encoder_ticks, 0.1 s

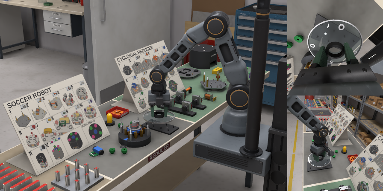R joints -17 15 126 0 40 72, 402 101 75, 0 0 -100, -82 -57 1, 48. Torso joints 490. Base. Camera -544 1677 899, 51 -78 -37, -84 -54 -2
1858,2213,3476,2046,2507,2865,48,490,0,0,2048

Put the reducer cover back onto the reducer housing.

1794,2195,3405,2046,2597,2907,42,490,0,0,2048
